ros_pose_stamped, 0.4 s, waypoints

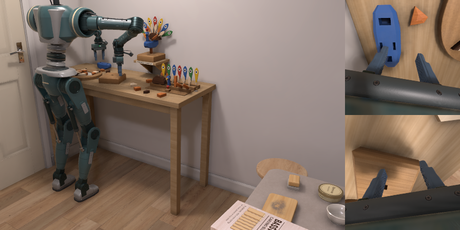R 304 -250 71, 0 1 -100, -67 -74 -1, 67. L 517 161 91, -1 0 -100, -97 26 1, 56. Base. Camera -1414 -1844 643, 78 52 -36, 56 -83 0
right_pose: {position: {x: 0.3039, y: -0.2497, z: 0.0715}, orientation: {x: -0.932, y: 0.361, z: 0.004, w: 0.005}}
right_gripper: {position: 0.0666}
left_pose: {position: {x: 0.5167, y: 0.1609, z: 0.0910}, orientation: {x: 0.608, y: -0.794, z: -0.002, w: 0.002}}
left_gripper: {position: 0.0562}
base: {forward: 0.0000, left: 0.0000, turn_left: 0.000}

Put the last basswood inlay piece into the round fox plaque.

right_pose: {position: {x: 0.2958, y: -0.3644, z: 0.0576}, orientation: {x: -0.973, y: 0.230, z: 0.004, w: 0.002}}
left_pose: {position: {x: 0.5167, y: 0.1608, z: 0.0914}, orientation: {x: 0.608, y: -0.794, z: -0.002, w: 0.002}}
base: {forward: 0.0000, left: 0.0001, turn_left: 0.000}
